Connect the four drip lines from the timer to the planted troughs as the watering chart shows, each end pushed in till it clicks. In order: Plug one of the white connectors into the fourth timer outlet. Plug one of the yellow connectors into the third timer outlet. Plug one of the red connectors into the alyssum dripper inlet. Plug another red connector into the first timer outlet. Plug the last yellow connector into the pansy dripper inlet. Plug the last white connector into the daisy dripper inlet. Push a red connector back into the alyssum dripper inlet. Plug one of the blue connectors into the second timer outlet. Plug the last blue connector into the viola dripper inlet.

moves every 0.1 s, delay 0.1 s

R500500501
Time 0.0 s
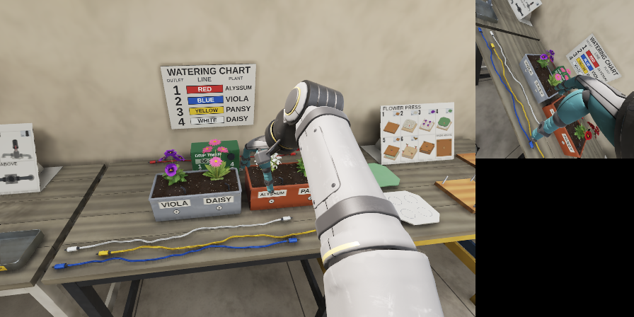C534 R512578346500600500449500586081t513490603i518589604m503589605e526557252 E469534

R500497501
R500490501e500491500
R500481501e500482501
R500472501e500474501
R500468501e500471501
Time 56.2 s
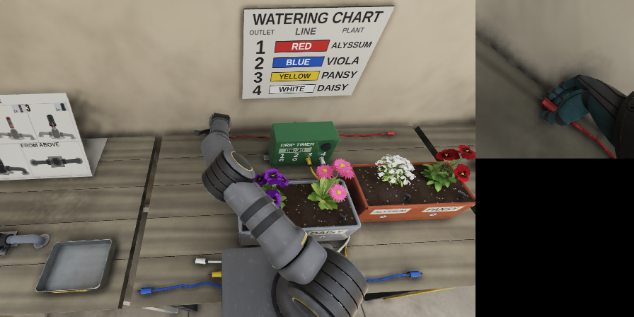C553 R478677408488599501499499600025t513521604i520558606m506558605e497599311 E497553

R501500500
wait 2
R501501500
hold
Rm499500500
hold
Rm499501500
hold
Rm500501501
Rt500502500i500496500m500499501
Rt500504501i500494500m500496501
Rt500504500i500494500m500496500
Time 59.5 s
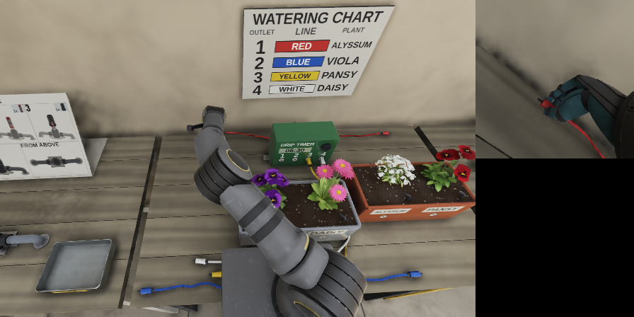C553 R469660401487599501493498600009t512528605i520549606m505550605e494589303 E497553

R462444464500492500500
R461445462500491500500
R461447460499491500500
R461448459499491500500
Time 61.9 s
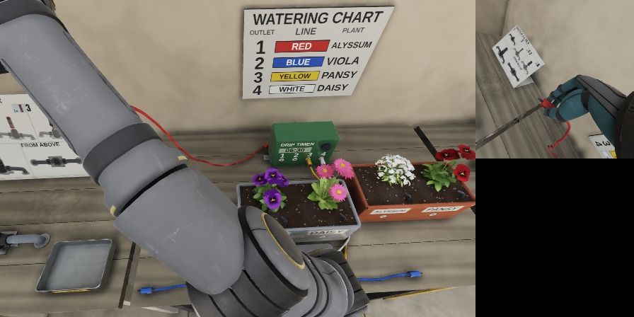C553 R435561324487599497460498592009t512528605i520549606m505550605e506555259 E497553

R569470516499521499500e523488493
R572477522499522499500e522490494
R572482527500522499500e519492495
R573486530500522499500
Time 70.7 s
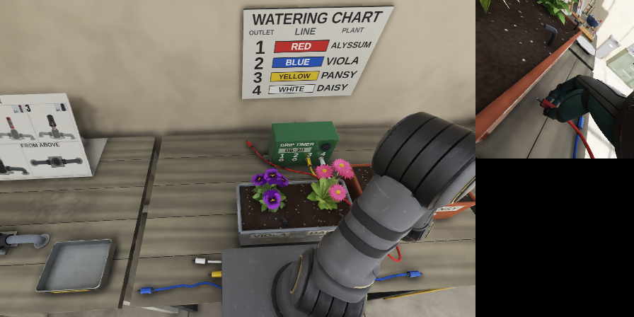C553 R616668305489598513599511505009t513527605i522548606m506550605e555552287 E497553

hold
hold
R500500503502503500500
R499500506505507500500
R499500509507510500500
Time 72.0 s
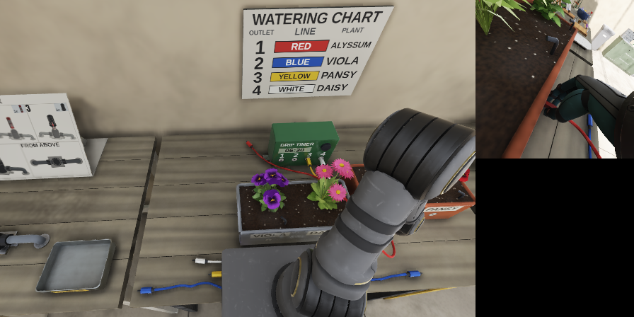C553 R615668311491597524599511493009t512527605i522548606m506551605e554554290 E497553

hold
hold
hold
hold
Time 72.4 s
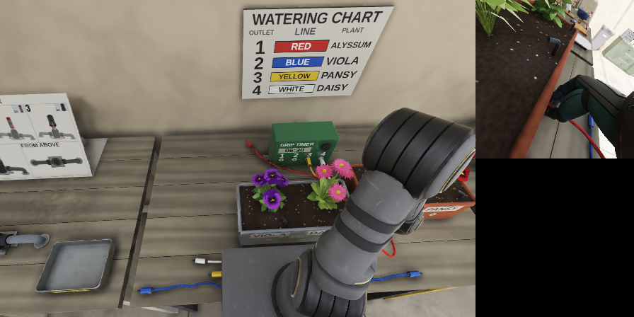C553 R615668311491597524599511493009t512528605i519549606m505550605e554554291 E497553

R500500504t506523491i498484494m499491496
R500500505t506525490i498484493m499490496
Rt506525489
hold
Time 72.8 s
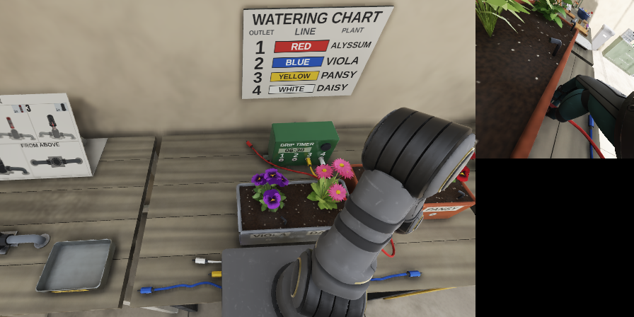C553 R615668312491597524599511493009t512527605i519548606m505550605e553554291 E497553

R500499503
hold
hold
hold
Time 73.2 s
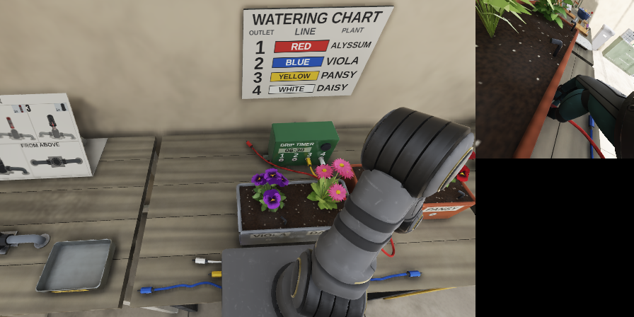C553 R615668312491597523599511493009t512528605i519549606m505550605e553554291 E497553

R500500505t506527488i497482492m500489495
R499500507t506528487m500489494
R499500510
R499499512
hold
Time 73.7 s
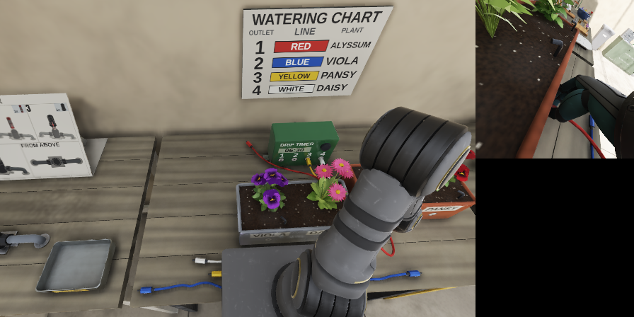C553 R615668313491597523599511492009t512528604i522548606m505550605e553554292 E497553

hold
hold
hold
R500500503t504515495i497491496m500494497
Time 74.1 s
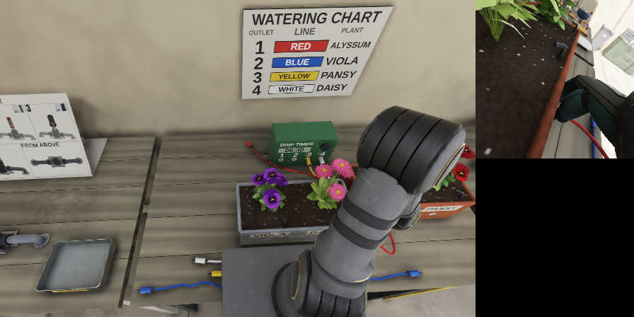C553 R615668314491597523599511492009t511528604i522548606m505550605e552554293 E497553

R501500499t501500500i499500500m500499500
Rt500499500i500501500m500501500
Rt500499500i501501500m500502500
Rt500499500i500502500m500502500
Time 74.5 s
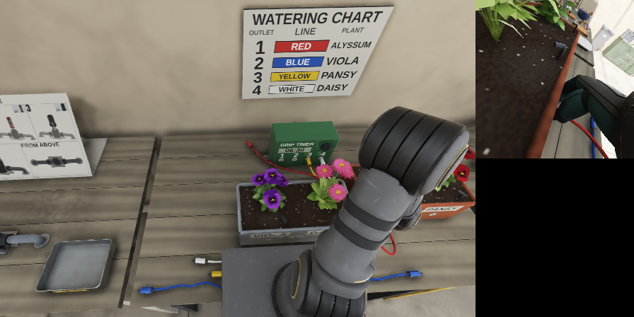C553 R616668313491597524599511493013t511525605i522550606m505552605e553554291 E497553

R500498499t500498500i500503500m500503500
R501485498t501493499i499510499m500507500
R502471496t501494499i499508499m500505500
R502463496t501497500i499505499
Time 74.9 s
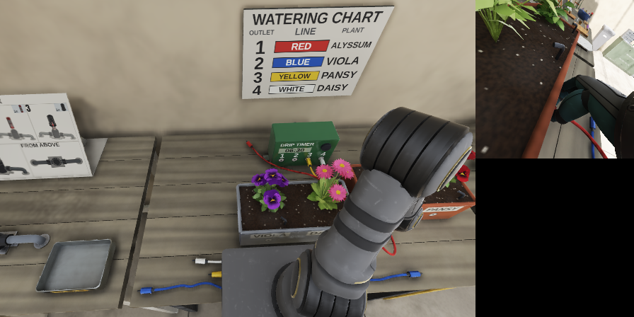C553 R616666312491597524599511493022t512522604i521556606m505557605e551552288 E497553

R501461496
R501462497500499500500
R500464497t501501500
R497468500499498500500
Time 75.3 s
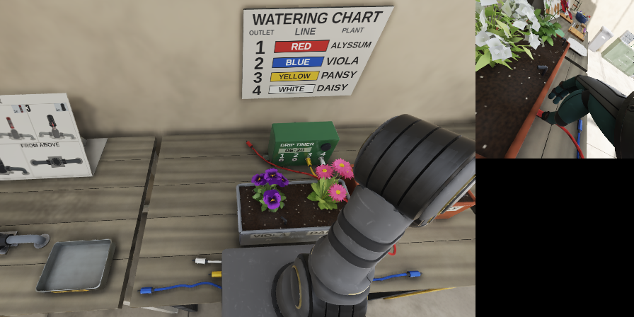C553 R616654311492597524599510494026t512520605i520558605m505558605e544548279 E497553

R494472503499498500500i500499500
R492474506499497500500
R490474508499496500500
R490474509499496500500
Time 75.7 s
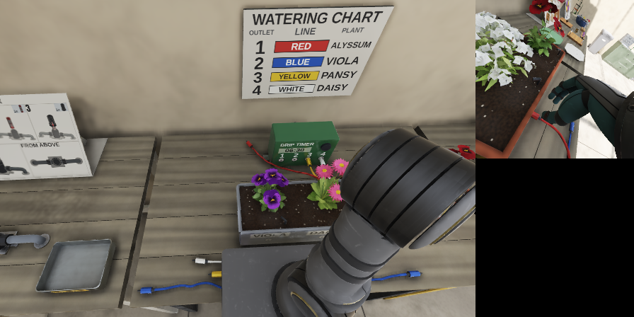C553 R615645312491597523599510496025t513521604i520558605m505558605e537547274 E497553

R482469515499494499500
R471462524499492499500
R460460534499490498500
R452464542499489498500
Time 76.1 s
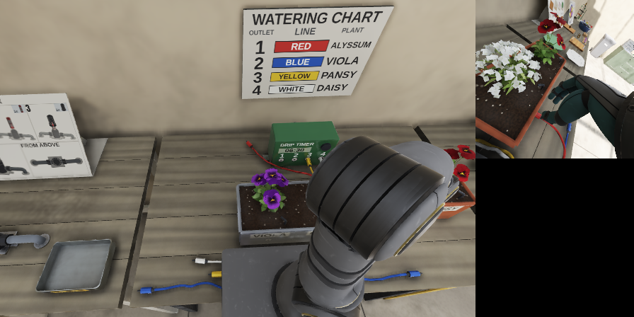C553 R608635316491597521600509502025t513521604i520558605m505558605e524548272 E497553

R448472547499489498500
R446480550499489499500
R445487551499489499500
R444492551499489499500
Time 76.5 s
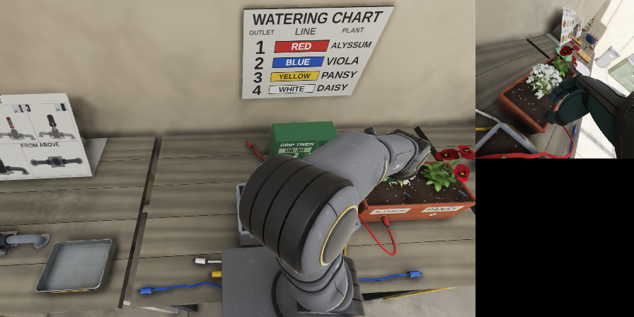C553 R590625333491598518599506515025t513521604i520558605m505558605e512552271 E497553

R442495550499489498500
R441498548499490498500
R440500546498490498500
R439502545499490499500e488509504
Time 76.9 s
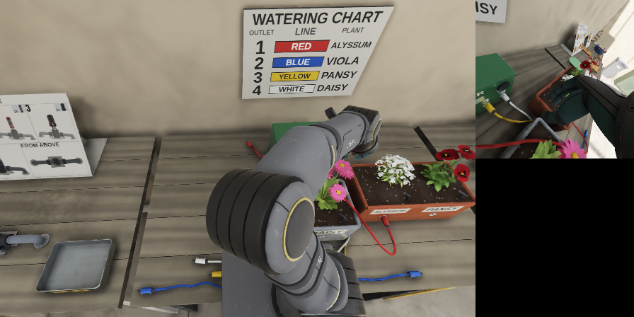C553 R572624348492598516596504526025t513521604i520558605m505558605e505556272 E497553

R438504544499490499500e489508506
R438507543499490499500e489509508
R438509542499490498500
R438513541499490498500
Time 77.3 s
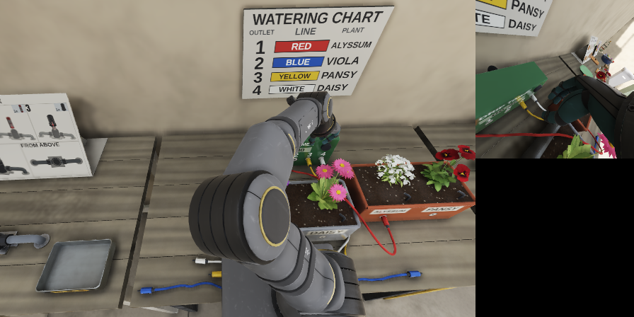C553 R555625360492599514594503535025t513521604i520558605m505558605e501560274 E497553

R439517541500490498500
R441523541500490499500
R445529541500490499500
R449536541500490499500
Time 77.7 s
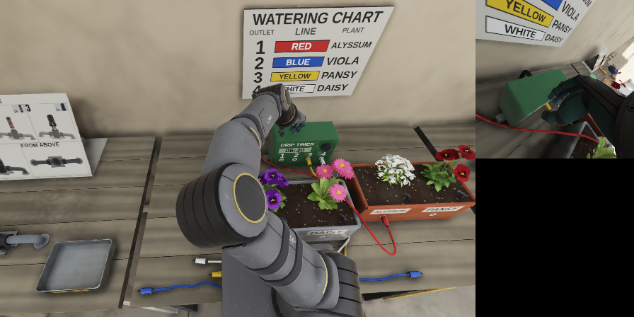C553 R534632374493599512589500546025t513521604i520558605m505558605e495566281 E497553

R455542542500491499500
R461548542500493499500
R470550539500495499500
R478550536
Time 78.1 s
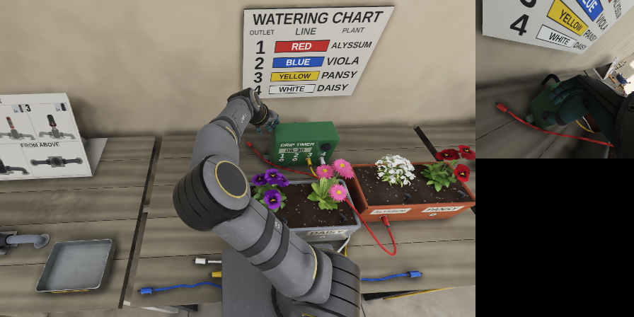C553 R521644386494599511585499553025t513521604i520558605m505558605e491577291 E497553

R485544530
R490536524
R495525516
hold
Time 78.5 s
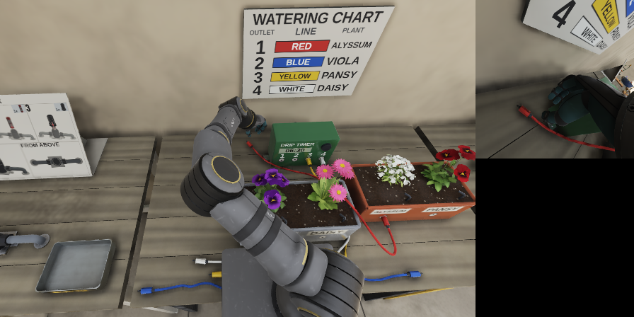C553 R516658395495599510584499554025t513521604i520558605m505558605e491588300 E497553

R500506504
hold
hold
hold
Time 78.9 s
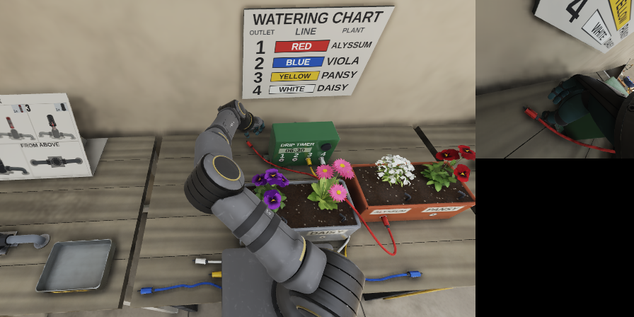C553 R516660396494599511584499554025t513521604i520558605m505558605e491589301 E497553

hold
hold
R502498500
hold
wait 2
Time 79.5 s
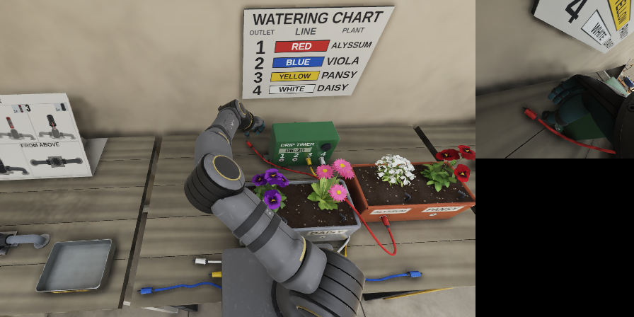C553 R516659396494599511584499554025t513521604i520558605m505558605e491589301 E497553

R500512502
R500525503
R499537504
R499542505
R499539504
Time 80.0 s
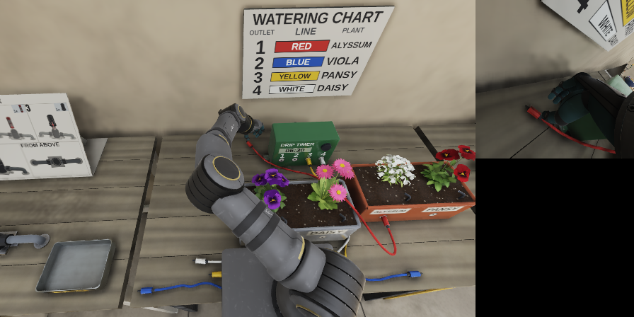C553 R515667397494599511584499554025t513521604i520558605m505558605e491594303 E497553

R500533502
R500522501
R501511500
hold
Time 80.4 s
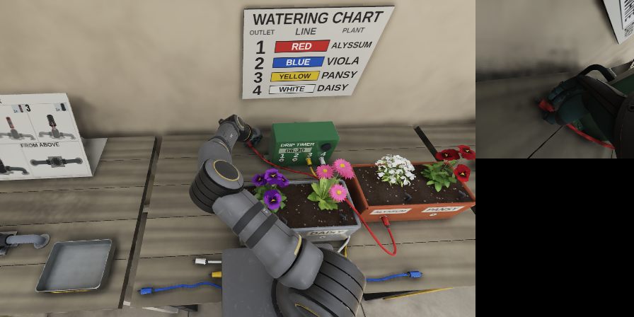C553 R515677398494599511584499554025t513521604i520558605m505558605e491599305 E497553

hold
Rt500502500i500498500m500498500
Rt500505500i500496500m500496500
Ri500496500
Rt500504500i500495500m500496500
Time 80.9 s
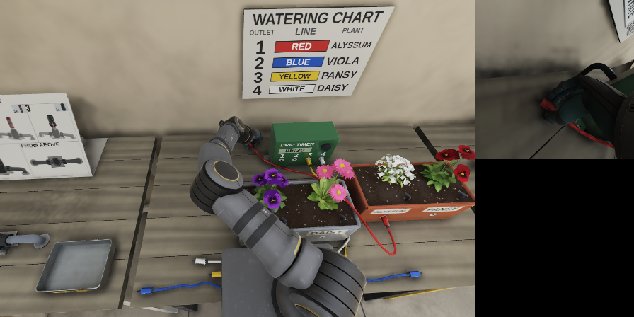C553 R515677398494599511584499554018t513524604i520554605m506556605e491599305 E497553

Rt500504500i500495500m500496500
Rt500504500i500495500m500496500
Rt500499500i499500500m500496500
Rm500496501
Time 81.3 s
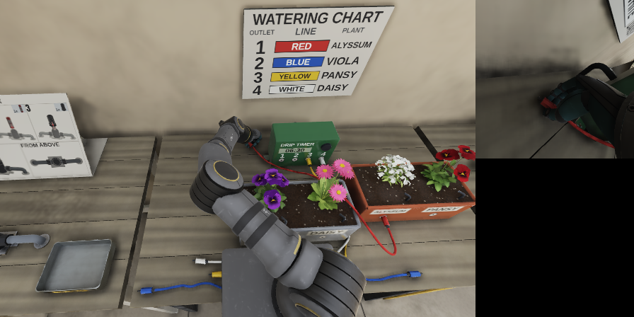C553 R515677398494599511584499554013t513526605i521551606m506552605e491599305 E497553

Rm500496501
Rm500495500
Rt500506499i500497500m500498499
Rt501515496i500494498m499496497
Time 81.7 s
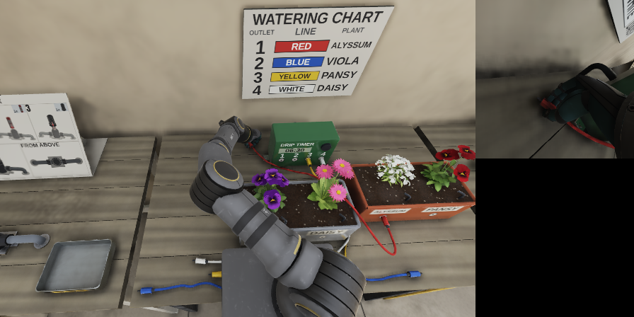C553 R515677398495599511584499554013t513525605i519551605m506549606e491599305 E497553

Rt502521493i499491497m499493496
Rt502520492i499491496m499491495
Ri498490497
R501498500t502519493
